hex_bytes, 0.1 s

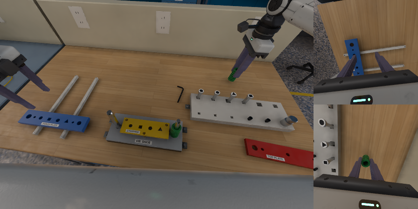R 371 384 441, 0 100 0, 14 0 99, 31. L -449 360 276, 0 100 0, 14 0 99, 73. Camera 449, 0 83 56, 100 0 0

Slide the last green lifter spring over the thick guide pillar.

8EB75E781800800800FF88008008008008008006E8
